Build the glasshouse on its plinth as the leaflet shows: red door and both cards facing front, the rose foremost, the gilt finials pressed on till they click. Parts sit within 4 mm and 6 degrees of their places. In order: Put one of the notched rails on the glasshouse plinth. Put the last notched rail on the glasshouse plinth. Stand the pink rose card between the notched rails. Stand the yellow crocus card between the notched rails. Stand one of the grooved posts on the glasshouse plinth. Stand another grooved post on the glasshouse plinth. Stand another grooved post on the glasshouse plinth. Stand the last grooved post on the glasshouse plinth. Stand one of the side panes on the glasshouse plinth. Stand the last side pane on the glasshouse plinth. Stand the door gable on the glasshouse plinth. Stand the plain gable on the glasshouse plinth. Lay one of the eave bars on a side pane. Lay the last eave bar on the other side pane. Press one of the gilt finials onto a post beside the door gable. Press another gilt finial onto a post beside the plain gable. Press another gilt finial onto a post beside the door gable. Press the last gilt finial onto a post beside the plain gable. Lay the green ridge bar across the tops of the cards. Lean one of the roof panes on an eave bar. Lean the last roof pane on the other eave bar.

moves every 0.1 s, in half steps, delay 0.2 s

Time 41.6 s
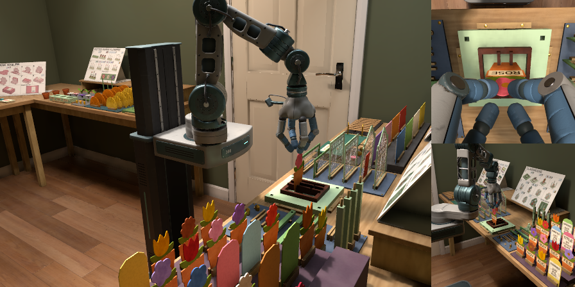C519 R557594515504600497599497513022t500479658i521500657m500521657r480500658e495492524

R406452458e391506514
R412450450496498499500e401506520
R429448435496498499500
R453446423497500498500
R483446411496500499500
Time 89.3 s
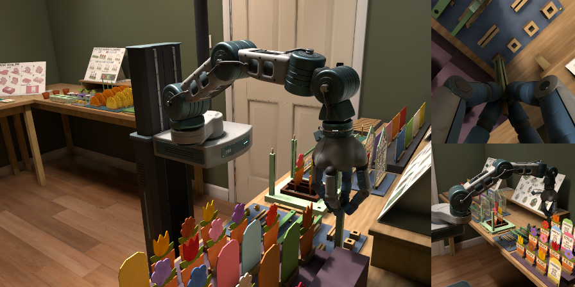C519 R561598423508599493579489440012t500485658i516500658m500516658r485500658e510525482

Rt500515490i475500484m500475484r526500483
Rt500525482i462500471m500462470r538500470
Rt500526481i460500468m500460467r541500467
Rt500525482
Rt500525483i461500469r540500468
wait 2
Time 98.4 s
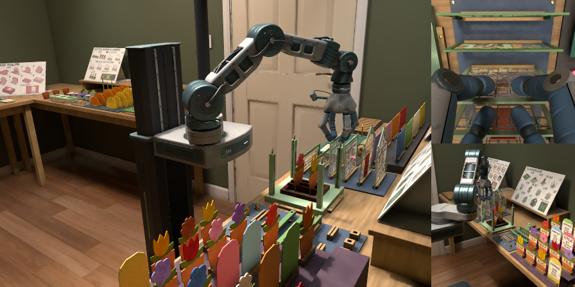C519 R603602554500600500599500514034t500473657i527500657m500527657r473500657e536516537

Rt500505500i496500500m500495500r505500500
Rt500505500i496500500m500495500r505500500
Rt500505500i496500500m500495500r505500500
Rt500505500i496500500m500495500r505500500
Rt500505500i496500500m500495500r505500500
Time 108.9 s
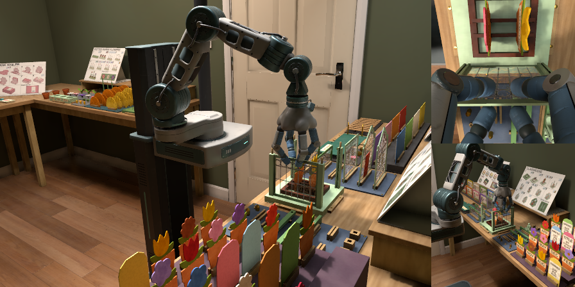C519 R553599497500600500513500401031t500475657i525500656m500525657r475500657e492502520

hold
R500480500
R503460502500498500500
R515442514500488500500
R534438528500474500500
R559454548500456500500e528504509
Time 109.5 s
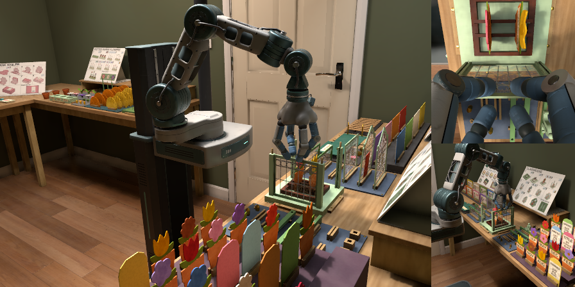C519 R553593498500600500514500401030t500475657i525500657m500525658r475500658e491501521

R575478563500444500500
R583498572500436500500
R586506572500434500500
R585508570500436500500
R583508572500436500500
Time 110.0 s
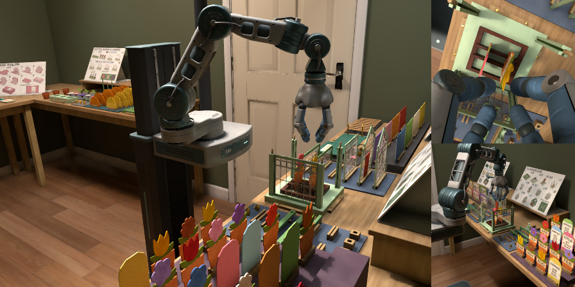C519 R571586512500600500556500417030t500475657i525500657m500525658r475500658e499502523

R583508572500436500500
R585510570500436500500e578532520
R585510570498436499500e580538527
R582508571500436497500
R580508569501438498500
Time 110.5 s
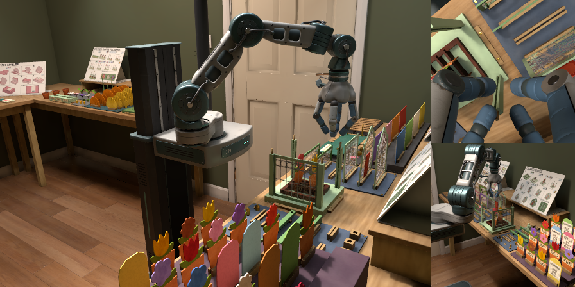C519 R593588530499600500593501462030t500475657i525500657m500525658r475500658e520508526

R575508563500444500500
R559508551498456499500
R539504535500470497500
R519500515501484498500
hold
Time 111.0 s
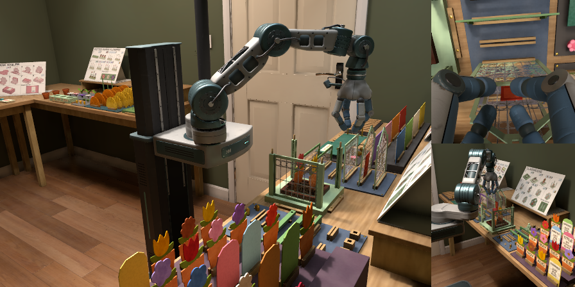C519 R610590544499600500600501507030t500475657i525500657m500525658r475500658e540516533

hold
hold
R497516500
R498534499
R500548500
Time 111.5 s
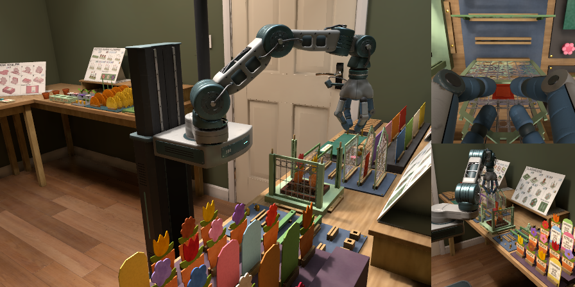C519 R613590546500600500599500514030t500475657i525500657m500525658r475500658e542517534

R500548500
R499542502
R500530500
R500516500
hold
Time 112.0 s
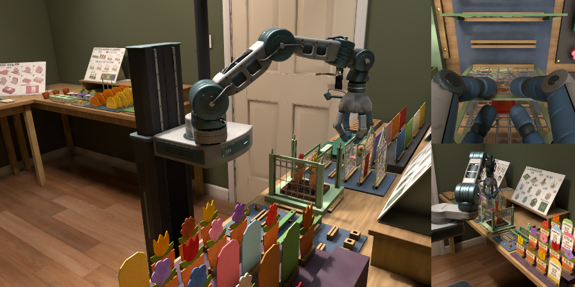C519 R613601547500600500599500514030t500475657i525500657m500525658r475500658e544520534

hold
hold
Rt500505500i496500500m500494500r505500500
hold
Rt500505500i495500500m500494500r506500500
Rt500505500i495500500m500494500r506500500
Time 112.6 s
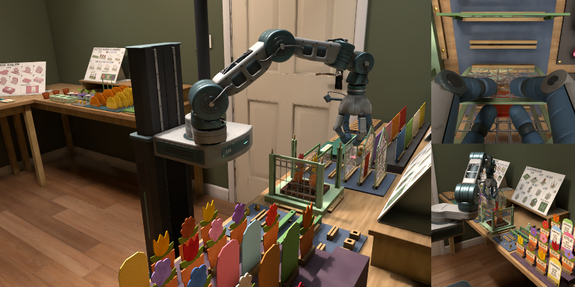C519 R613603546500600500599500514028t500476657i524500657m500524658r476500658e544520534

Rt500505500i495500500m500494500r506500500
Rt500505500i495500500m500494500r506500500
Rt500505500i495500500m500494500r506500500
Rt500505500i495500500m500494499r506500500
Rt500500499i495500500m500499499r501500500
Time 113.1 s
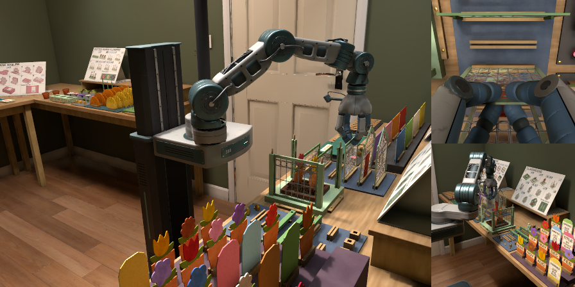C519 R613603546500600500599500514010t500485658i516500657m500514658r486500658e544520534

Rt500510494i486500492m500484490r515500491
Rt500520487i473500481m500470479r529500479
Rt500526482i464500470m500460468r539500468
Rt500524484i465500472m500462470r537500470
Ri466500473
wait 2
R498482499e496502499
R494462498500506500500
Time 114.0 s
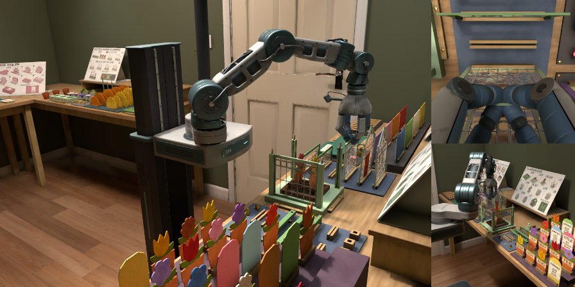C519 R613603546500600500599500514002t500489656i511500656m500510657r490500657e544520534

R477440490500528500500
R462428481500550500500
R450420474500564500500
R442418470502572501500
R440418469500578503500
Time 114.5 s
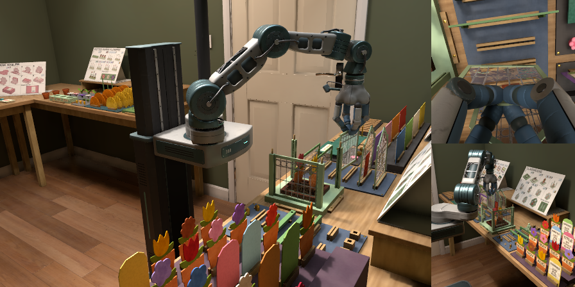C519 R609592545500600500600500496002t500489656i511500656m500510657r490500657e538516533

R440418469500580503500
R441420472499578502500e440470489
R439420471500578500500
R438422470500580500500
R438430470500580503500
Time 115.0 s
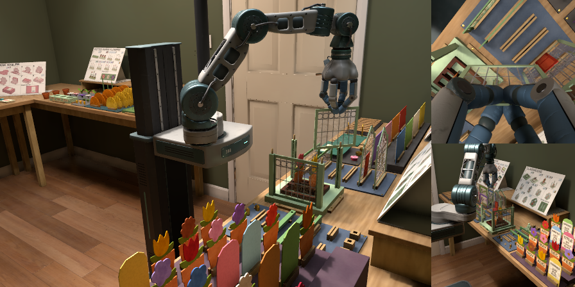C519 R593570537500600500575500434002t500489656i511500656m500510657r490500657e521505529

R447462474500572503500
R457496480502558501500e458488493
R474524488500532500500e471494495
R492532494
R500524500
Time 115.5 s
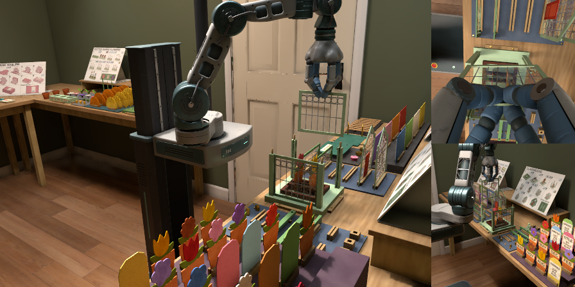C519 R579558530500600500519500402002t500489656i511500656m500510657r490500657e507499527

hold
R500500500500500500500
hold
hold
hold
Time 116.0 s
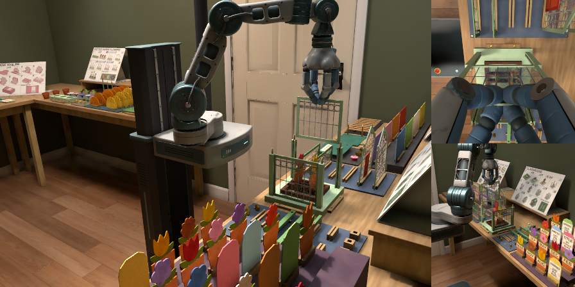C519 R577562530500600500514500401002t500489656i511500656m500510657r490500657e505499527

R496502495
R495504491t500522486m499463471r537500470
R495504491
R496504492m499463471
Rm499463471
